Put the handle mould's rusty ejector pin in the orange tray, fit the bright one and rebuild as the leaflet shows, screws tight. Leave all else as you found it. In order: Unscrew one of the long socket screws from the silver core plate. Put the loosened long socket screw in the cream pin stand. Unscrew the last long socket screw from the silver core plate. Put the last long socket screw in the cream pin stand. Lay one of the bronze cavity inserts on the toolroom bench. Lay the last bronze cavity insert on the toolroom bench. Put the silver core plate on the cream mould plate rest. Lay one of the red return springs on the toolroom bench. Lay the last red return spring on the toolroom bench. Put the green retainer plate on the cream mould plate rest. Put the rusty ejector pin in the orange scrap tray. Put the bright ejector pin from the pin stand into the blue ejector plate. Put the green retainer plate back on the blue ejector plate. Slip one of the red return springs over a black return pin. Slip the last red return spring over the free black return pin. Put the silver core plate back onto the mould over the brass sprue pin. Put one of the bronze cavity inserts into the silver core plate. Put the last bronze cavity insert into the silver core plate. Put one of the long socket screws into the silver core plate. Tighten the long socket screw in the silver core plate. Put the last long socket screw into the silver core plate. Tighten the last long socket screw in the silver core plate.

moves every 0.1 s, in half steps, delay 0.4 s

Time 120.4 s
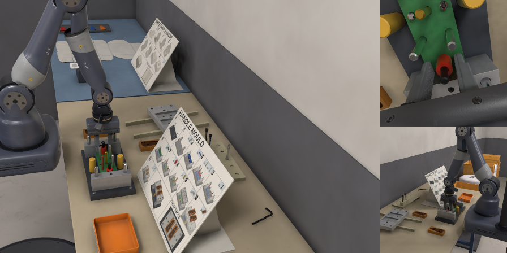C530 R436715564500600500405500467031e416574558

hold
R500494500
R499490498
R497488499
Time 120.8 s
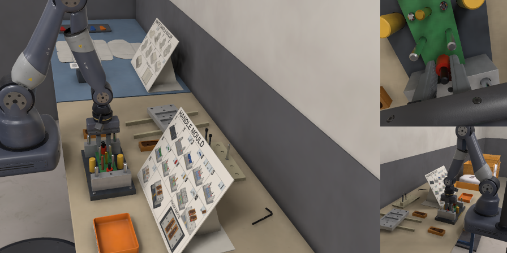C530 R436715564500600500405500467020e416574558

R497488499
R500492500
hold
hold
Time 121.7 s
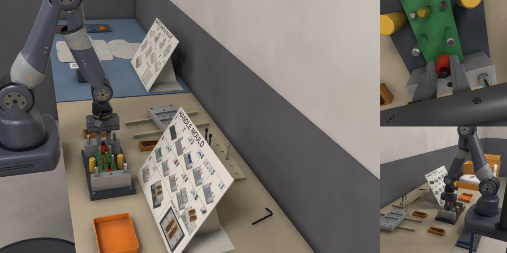C530 R436712564500600500405500467020e413572557

R512442503
R527454508
R555472517
R581486526
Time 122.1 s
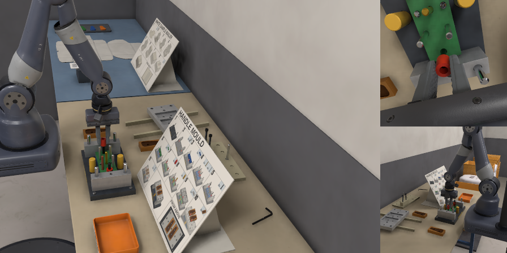C530 R436702564500600500405500467020e399566554

R591498528
R588504527
R568518521
R550536515
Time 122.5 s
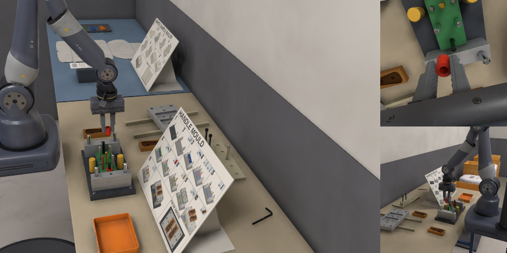C530 R442694566500600500405500467020e397565553

R548560514
R551578517
R551588517
R548586514
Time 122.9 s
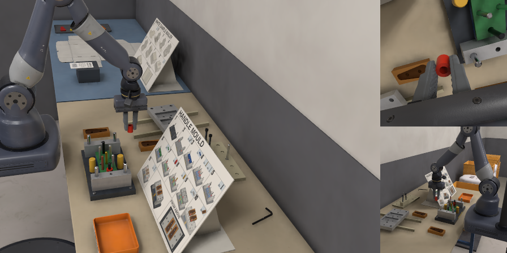C530 R461695572499600500405499467020e410570557

R534572509
R518554505
R507536501
R502522499
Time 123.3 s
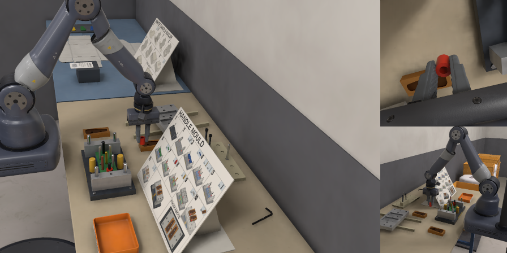C530 R471711576499600500405499467020e427582562

hold
R497502499
hold
hold
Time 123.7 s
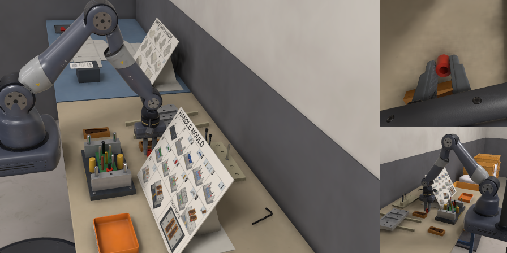C530 R477725578500600500405500467020e437592565

R497502499500500500515
R497502499500500500512
hold
hold
R497486499
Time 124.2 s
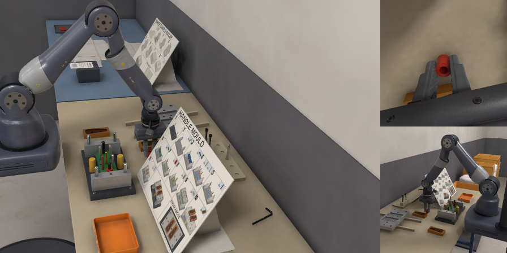C530 R477725578500600500405500467020e437592565

R497466499
R494448492
R488436481
R479428468
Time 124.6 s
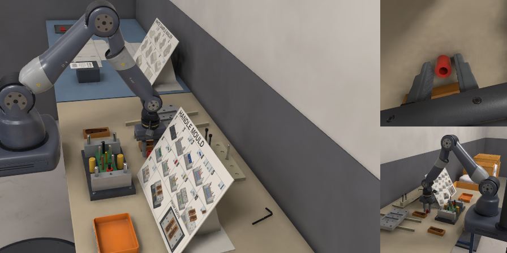C530 R477726578500600500405500467032e437592566

R469424454
R462426442
R457434436
R455452430
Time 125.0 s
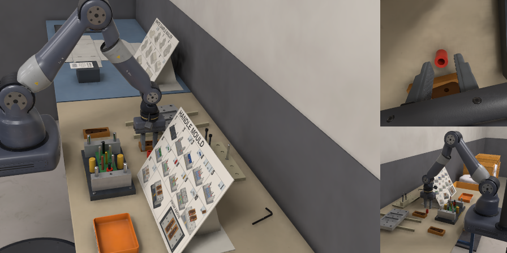C530 R476716576500600500405500467032e431585563

R449470422
R446486416
R446494416
R446500416
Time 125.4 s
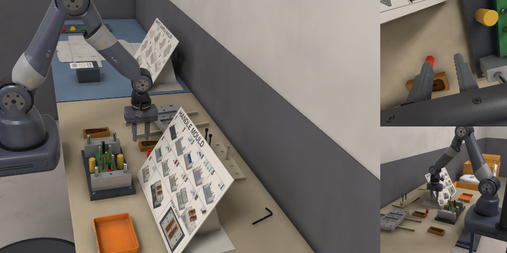C530 R468700564500600500405500467032e417574554

R447506418
R455510432
R470516456
R485516476
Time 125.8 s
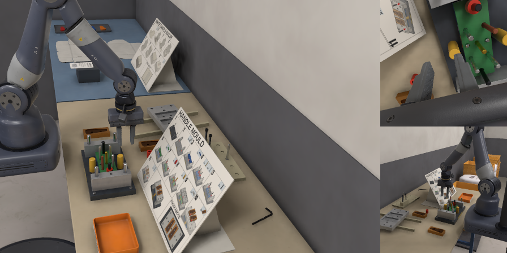C530 R455696544500600501405501467032e405567544

hold
hold
hold
hold
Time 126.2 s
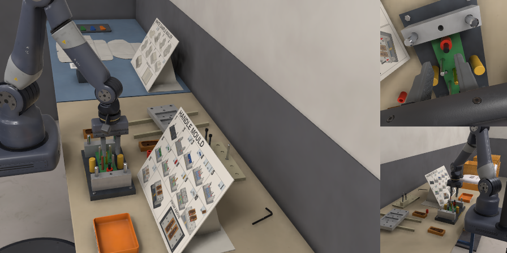C530 R448698532500600501405501467032e403567540

R502516499
R502532499
R499542498
R499544498
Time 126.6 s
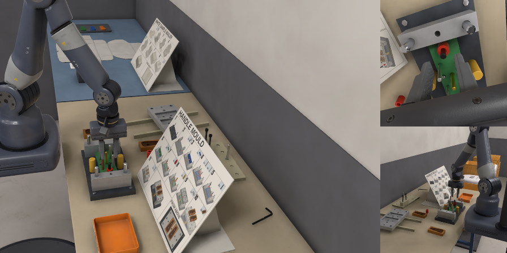C530 R447699531500600500406500467032e404567539

R500546500
R500542500
R498530501
R500518500
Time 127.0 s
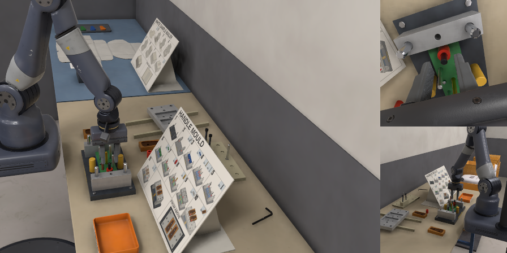C530 R447705531500600500406500467032e410570538

hold
R499502498
R499500498499500498468
hold
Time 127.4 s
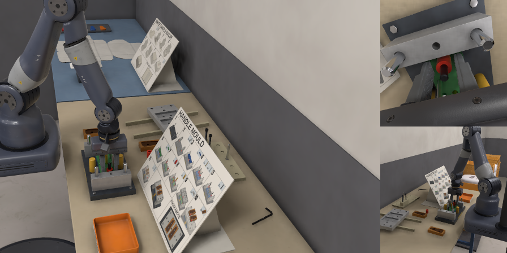C530 R447714531500600500405500467032e419575536

R498498501
hold
hold
R500494500
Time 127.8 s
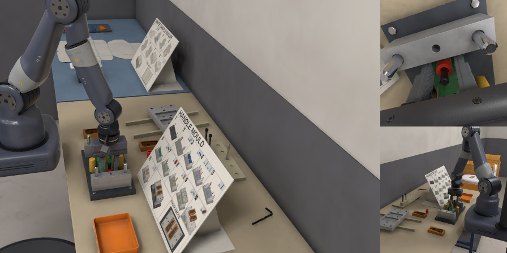C530 R447715531500600500405500467026e420576536

R500488500
R500486500
R498488501
hold
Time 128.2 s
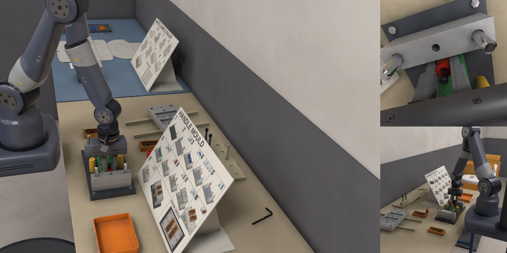C530 R447715531501600500406500467020e420576536

R499498498
hold
hold
R498480501
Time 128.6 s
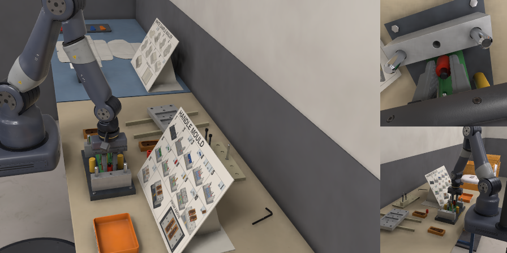C530 R447712531501600500405501467020e417574537

R498458501
R498446501
R499442498
R501444493
